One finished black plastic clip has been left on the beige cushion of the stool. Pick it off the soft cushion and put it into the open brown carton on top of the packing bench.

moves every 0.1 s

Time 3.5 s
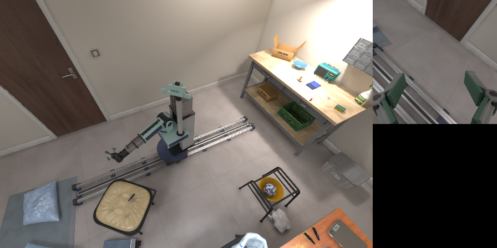C552 R292916470431551552540467585096e349883457

R500500500500500500464
R505500494500497499500
R512500486500493497500
R521501474499488495500
R529501465499484493500
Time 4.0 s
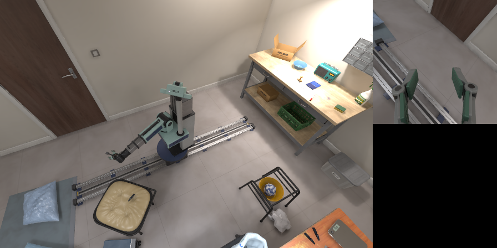C552 R297916465429553546532466589060e353882457

R535501459499481492500
R538501455498479491500
R540501453498478491500
R540502453497477491500
R541502452497477491500
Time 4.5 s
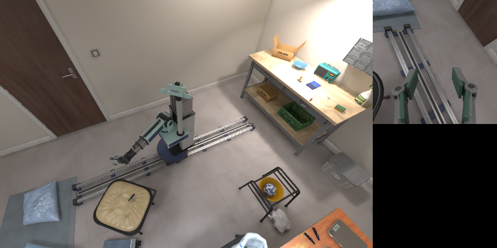C552 R312917446426563523500466594060e368878453

R542501451496477491500
R542501450496477491500
R543501450495477491500
R543502449495477491500
R544502449494477490500
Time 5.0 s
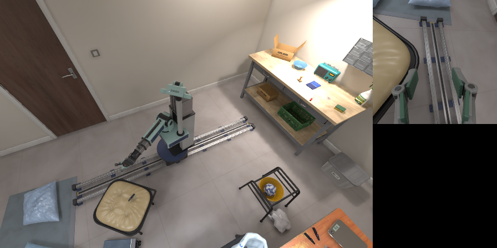C552 R329917426431572496467474591060e380874450

R545501448494478490500
R547501446494478490500
R547501445493478490500
R548501445493478489500
R548501445494479489500
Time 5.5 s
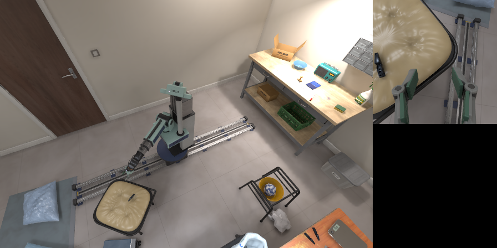C552 R348917404447579470438487578060e389871444

R548501445494480489500
R547501447495482490500
R543501450496484492500
R538500457498487494500
R530500465499490497500
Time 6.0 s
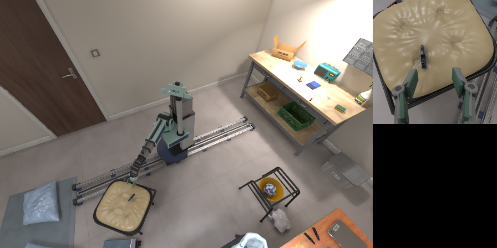C552 R365918384464582456422499562060e394870433

R521500476
R512500487
R505500494
hold
hold
hold
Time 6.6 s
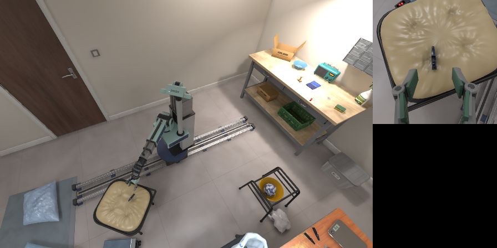C552 R369918379466582455419499559060e397870428

R496511493
R491524485499499500500
R486539477
R484549473
R484556474500499500500
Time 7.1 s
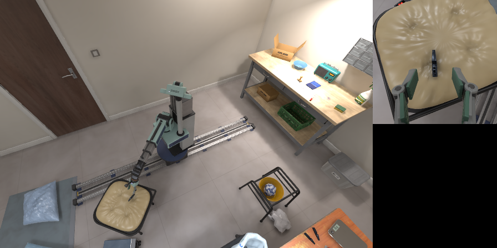C552 R365928373466582454419500559060e393878423

R486558477
R489554483
R493546488
R496534493
R498524496
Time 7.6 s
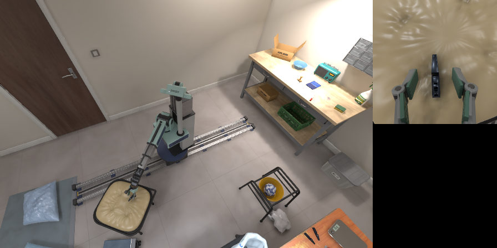C552 R361948366467582454419500558060e389896415

R499514499
hold
hold
hold
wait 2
R500500500500500500460
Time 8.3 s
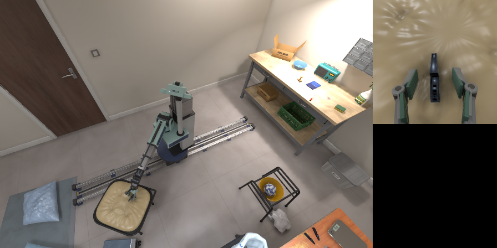C552 R361952366467582454419500558060e389899415

R500500500500500500460
R500500500500500500460
R500500500500500500460
R500500500500500500474
hold
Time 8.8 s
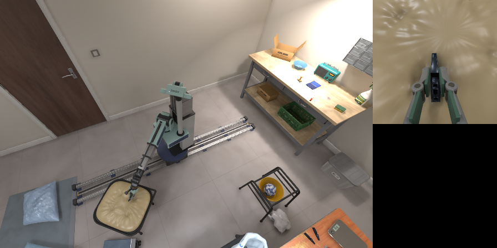C552 R361952366467582454419500558015e389899415

hold
hold
R500497499
R500490499
R501479499
R502467499
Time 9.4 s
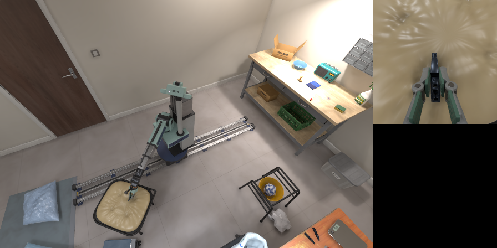C552 R361949366467582454419500558014e389897415

R504455497
R506444495500499500500
R509436492
R511431490499498500500
R514430487499497500500
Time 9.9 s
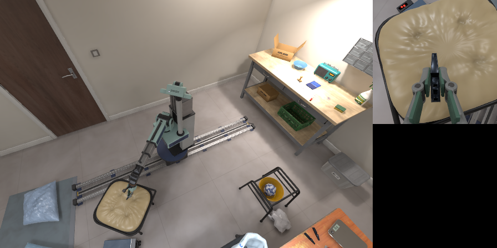C552 R363927363467582453418500557014e391878413

R516430486499496500500
R517431484499496500500
R518432483499496500500
R520433482500496500500
R522433481500496501500
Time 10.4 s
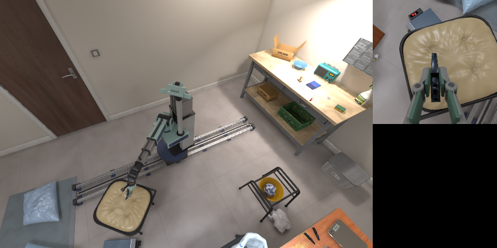C552 R370899357470582451415500553014e395854409

R522434481500496501500
R523434480499497500500
R524435479499497500500
R524435478499496500500
R525436478500496500500
